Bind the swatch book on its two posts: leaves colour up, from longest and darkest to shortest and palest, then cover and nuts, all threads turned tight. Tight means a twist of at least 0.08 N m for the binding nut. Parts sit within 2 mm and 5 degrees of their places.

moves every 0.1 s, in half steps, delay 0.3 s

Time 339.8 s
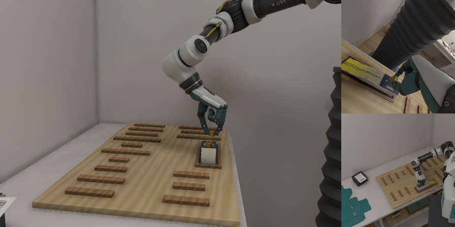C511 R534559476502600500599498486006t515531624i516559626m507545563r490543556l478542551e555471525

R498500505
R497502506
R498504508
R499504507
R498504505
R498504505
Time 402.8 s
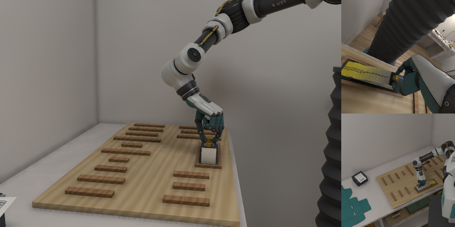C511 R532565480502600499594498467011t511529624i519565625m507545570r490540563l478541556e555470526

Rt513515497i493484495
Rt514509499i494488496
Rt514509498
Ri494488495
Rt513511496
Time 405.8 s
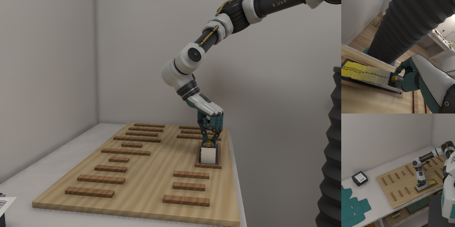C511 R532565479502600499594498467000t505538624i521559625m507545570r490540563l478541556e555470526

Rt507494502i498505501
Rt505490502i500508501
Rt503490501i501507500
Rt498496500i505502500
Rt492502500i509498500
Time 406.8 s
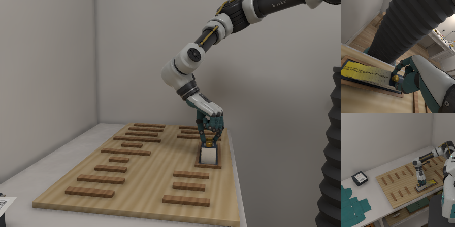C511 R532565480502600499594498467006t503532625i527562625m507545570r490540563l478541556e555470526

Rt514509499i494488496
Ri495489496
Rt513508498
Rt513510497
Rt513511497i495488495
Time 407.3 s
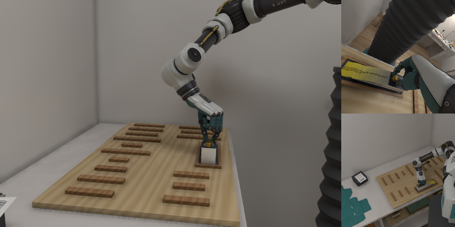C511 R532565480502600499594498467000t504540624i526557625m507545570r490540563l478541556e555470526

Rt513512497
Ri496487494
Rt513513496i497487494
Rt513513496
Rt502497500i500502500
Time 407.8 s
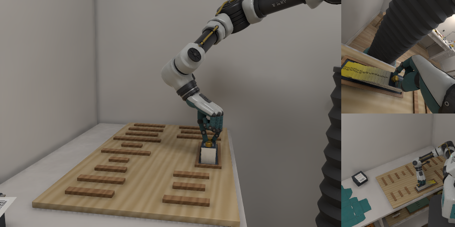C511 R532565480502600499594498467000t505537624i522559626m507545570r490540563l478541556e555470526

Rt500495500i502504500
Rt500494500i503505500
Rt498497500i503502500
Rt496500500i505499500
Rt494503500i506496500
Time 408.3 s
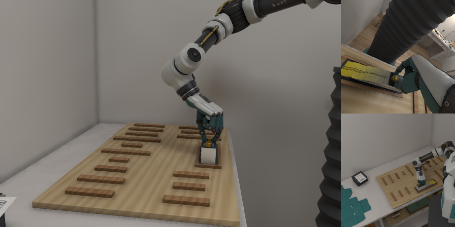C511 R532565479502600499594498467004t507534624i521562625m507545570r490540563l478541556e555470526

Rt494505500i505496500
Rt499507500i501494499
Rt507511499i496490497
Rt513515498i493485496
Rt515509499i494488497
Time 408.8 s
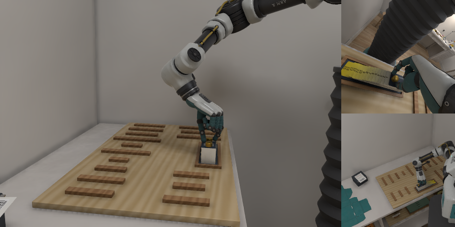C511 R532565480502600499594498467003t500534624i529561625m507545570r490540563l478541556e555470526

hold
Ri496489496
hold
Ri496489495
Rt513510498
hold
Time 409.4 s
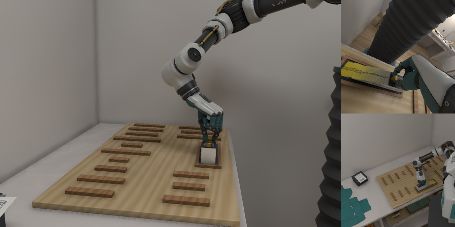C511 R532565480502600499594498467000t505538625i525557626m507545570r490540563l478541556e555470526

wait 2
Rt510514496i496486494
Rt507509498i498491496
Rt500500499i501499499
Rt498495500i503504500
Rt500494500i501505500
Rt505493501i497506500
Rt509494500i492505500
Rt510496500i490504500
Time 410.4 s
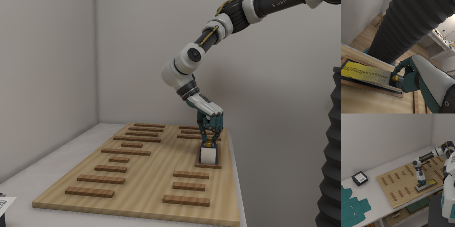C511 R532565480502600499594498467002t503535624i526560625m507545570r490540563l478541556e555470526

Rt499501500i501499500
Rt502499500i498500500m500499503r500500502l500499501
Rt504498500i497500500m500499504l501499503
Rt505500500i494503500m500499504r500500503l501499503
Rt503505500i497498500
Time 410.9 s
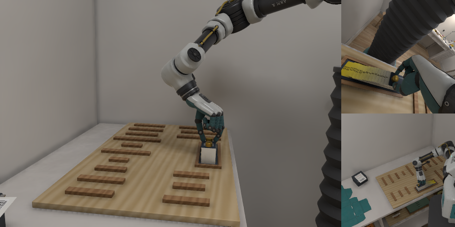C511 R532565480502600499594498467010t510530624i520565625m507545570r490540563l478541556e555470526

Rt501505500i499496500
Rt500505500
Rt500499500i500495500
Rt500501500i500499500
Rt501508498i501494498m500500499r500500499l500500499
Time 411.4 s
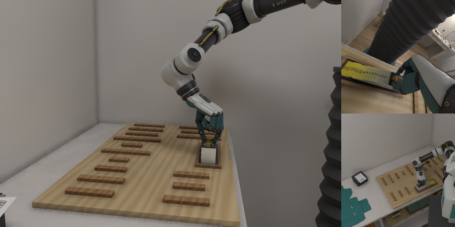C511 R532565480502600499594498467007t515531625i515564625m507543574r490540566l479539559e555470526

Rt502515496i502489496m500500497r500500497l500500497
Rt502518494i502486495
Rm500500497r500500497
Ri502486496m500500497r500500497l501501498
Rt502515495i502485495m500500497l501501498
Rm500500497r500500497l501501498
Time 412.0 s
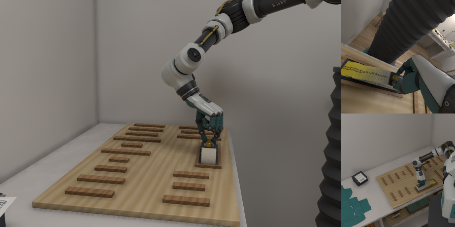C511 R532565480502600499594498467004t515533624i515562625m507544571r490540563l479540557e555470526

Rm500500497r500500497l500500498
hold
Rm500500497r500501497l500500498
hold
Rm500500497l500501498
hold
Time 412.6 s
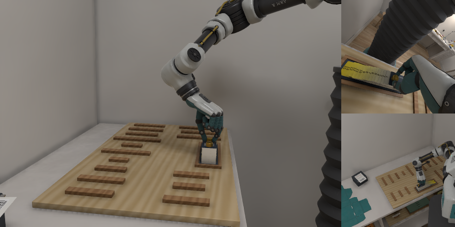C511 R532565480502600499594498467004t515533624i515562625m507544566r491540559l479540553e555470526

Rm500501498r499501499
hold
hold
Rr500502499
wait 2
Rt501514496i502487496m500500501r500499501l500500501
Rt500500499i500500499m500500502r500499502
Rt500495500i501505500m500500503r500499502l500499502
Rt496496500i504504500r500499502l501499502
Rt491500500i509501500m500500502r500499502
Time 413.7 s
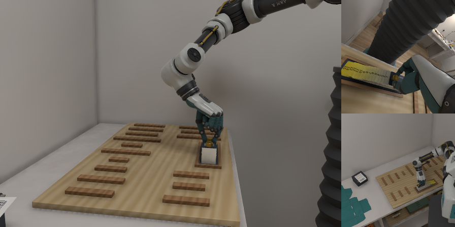C511 R532565480502600499594498467005t514533624i515562625m507545563r490542556l478541551e555470526

Rt487504500i511496500m500499502r500500502l501500502
Rt489507500i510494500
Rt497508500i504492500m500500502r500500501
Rt506512499i497488498r500500501l500500501
Rt513515497i493484495
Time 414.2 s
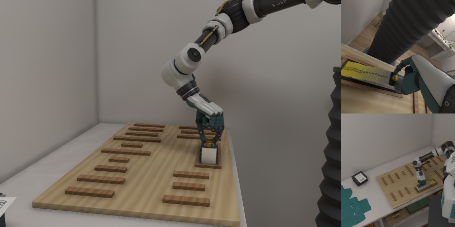C511 R532565480502600499594498467007t504532624i526564625m507544567r490541559l479540554e555470526

Rt514510499i493488496r500500501
Rt513509498
Rt513510498i495488495m500500501
Rt513511496
Rt514512496i496487494l500500501
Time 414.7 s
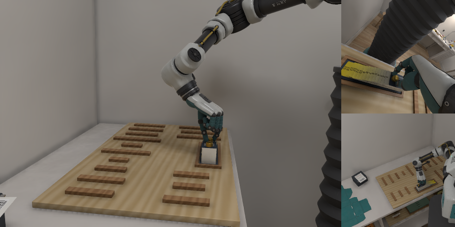C511 R532565480502600499594498467000t504539624i526558626m507545568r490542561l479540555e555470526

Rt514513495i495487494
Rt515514495r500500501
Rt514515494i497485494
hold
Rt507513495
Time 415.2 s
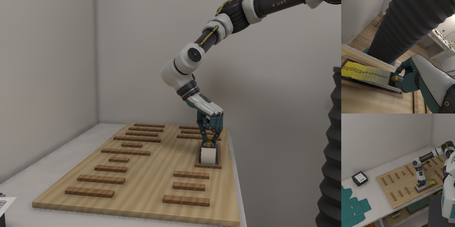C511 R532565479502600499594498467000t506537624i521560625m507545569r490541561l478540556e555470526

Rt506506498i501493498
Rt506495501i500503500
R503498505t507491501i499508500
Rt506493501
hold
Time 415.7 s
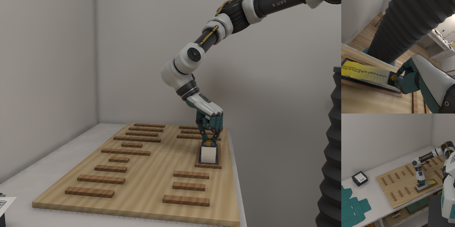C511 R532565479502600499594498467000t509537623i516560625m507545569r490541562l478540556e555471526

Rt499499500
hold
Rt501500500
Rt500499500i500499500m499499504r500500502l500499501
Rr500498503l501499503
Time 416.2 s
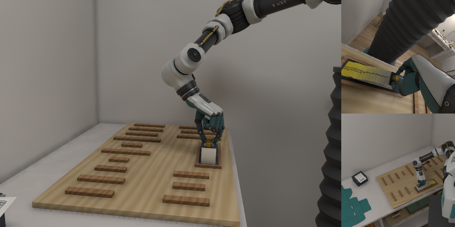C511 R532565480502600499594498467012t515529624i515567625m507545569r490541562l478540556e555471526

Rt499501500m499499504r500499504
Rt500504500i500497500
hold
Ri500497500
Rt500498500i500497500
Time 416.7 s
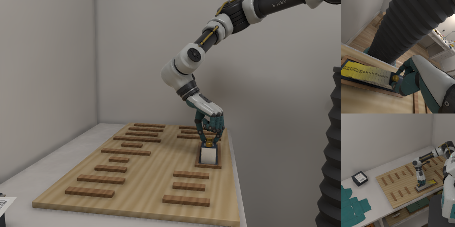C511 R532565480502600499594498467011t515529624i515567625m506543573r490540565l479539559e555470526

Ri500497500
Ri500496500
Ri500496500
Rt500504499i500497499
Rt501510498i501492497m500500498r500500497l500500498
Rt501514496i502488495m500500497
Rt501509498i501491497l500500497
Rt501509498m500500497r500500497
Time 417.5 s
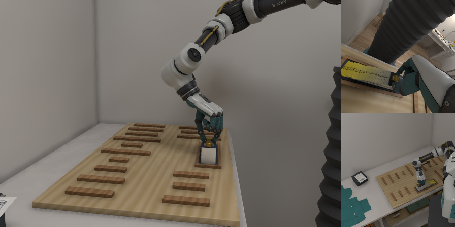C511 R532565480502600499594498467008t515529624i515562625m506543574r490540566l479539559e555470526

Ri501490497m500500497l501501498
Rt501510497m500500497r500500497l501501498
Rm500500497r499500497l500501498
Ri502489497m500500497l500500498
Rm500500497r500501497l500500498
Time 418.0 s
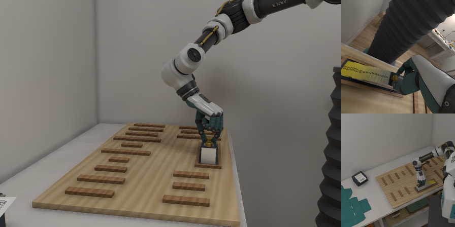C511 R532565479502600499594498467005t515532624i515561625m506543570r491540562l479540556e555471526

Rt501510497m500500497l500501498
Ri502488496r500501498l500501498
Rt502511497m500501498r499501498
hold
Rt502513496i502486495m500501499r500501499
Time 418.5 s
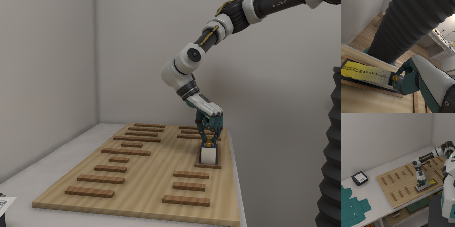C511 R532565480502600499594498467005t515532624i516561625m506544564r490541557l478541552e555471526

Rt502517495i503484495
Rt501505498i501495498m500500502r500499501l500500501
Rt500495500i500505500m500499503r500499502l500499502
Rt498495500i502504500m500499503r500499503
Rt493498500i507502500m500500503r500500503l501499502
Rt488503500i511497500l501500502
Rt487506500i511494500m500500502r500500502
Rt493507500i506493500
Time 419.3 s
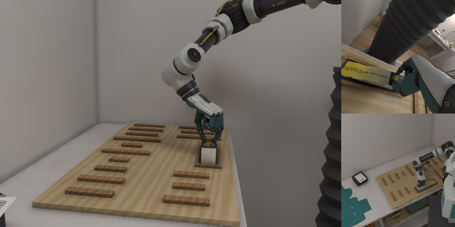C511 R532565480502600499594498467011t514529624i517565625m506544566r490541559l478541553e555471526

Rt502510499i499490498m500500501l500500501
Rt510514498i494486496m500500501r500500501
Rt513515497i493485494l500500501
Rt513509499i494489496m500500501
Rt513509498
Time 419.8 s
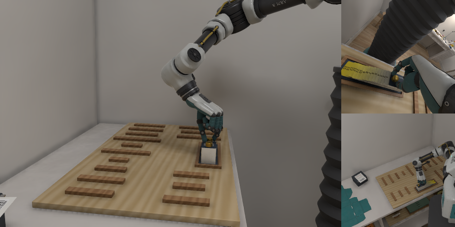C511 R532565480502600499594498467000t502536624i528558625m506544568r490541561l479541555e555470526

Rt513510497i495488495m500500501
Rt513511496i495488494
Rt514512496i495487494r500500501
Rt514513495i495487494
Rt514514495i496486494l501500501
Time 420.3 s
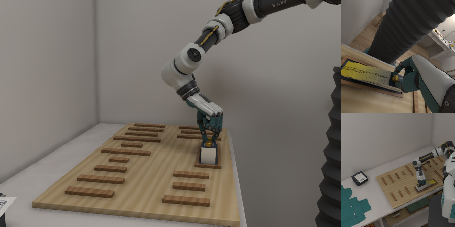C511 R532565480502600499594498467000t506537624i525558625m506544570r490541562l478541556e555470526

hold
Ri498485494
Rt507511496i499488495
Rt506501499i499498499
Rt504492500i500506500
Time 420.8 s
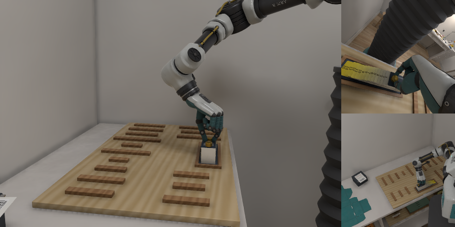C511 R532565479502600499595498467002t509535623i518560625m506544570r490541563l479541557e555471526

hold
Ri500504500
hold
hold
hold
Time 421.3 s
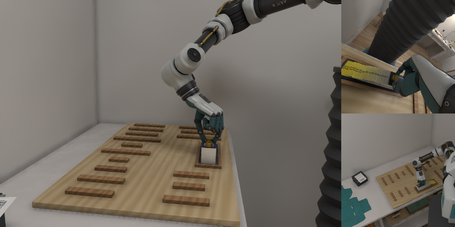C511 R532565480502600499594498467010t514529623i516565625m506544570r490541563l479541557e555471526

Rm500500502r500500501
Rt501499501i499500500r500500502l500500502
Rm500500502
Rt500493501i499506500m500500502r500500502
Rm500500502l500499501
Rm500500502r500499501
hold
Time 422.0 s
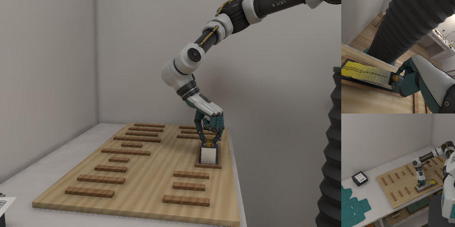C511 R532565480502600499594498467013t515527624i515566625m506544572r490541564l479540558e555470526

R502492499
R502480499
R501468502
R502464499
R496462484
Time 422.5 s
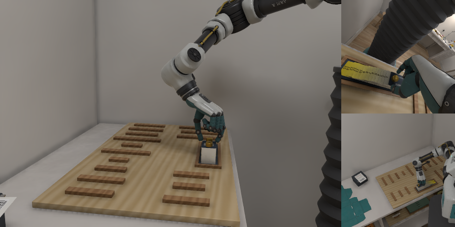C511 R532565480502600499594498467022t514521624i515572625m506544574r490540566l479540559e555470526

R483458466e506506506
R478454460e532568541
R474452457e536598535
R471450452
R468452447
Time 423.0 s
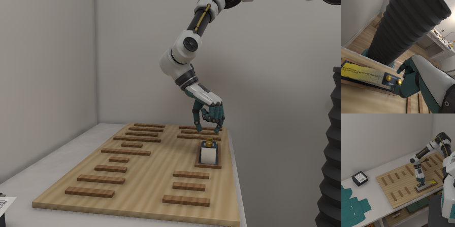C511 R530556476502600500594498467022t514521624i515572625m506544574r490540566l479540559e547452519

R469454444
R472460449
R478466460
R484474472
R491484484
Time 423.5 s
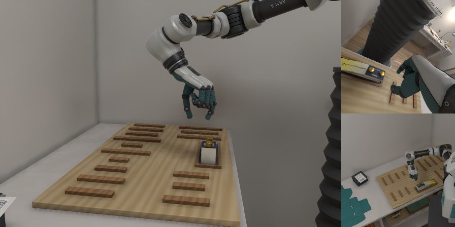C511 R522544465502600499594498467022t514521624i515572625m506544574r490540566l479540559e553478520

R498490492
hold
R502496499
hold
hold
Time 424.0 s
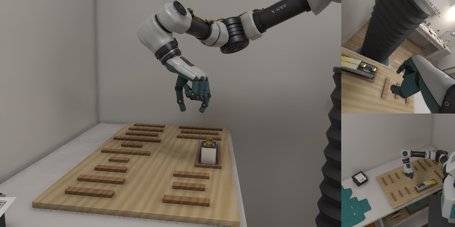C511 R517538457502600499594498467022t514521624i515572625m506544574r490540566l479540559e552487512

hold
hold
hold
hold
hold
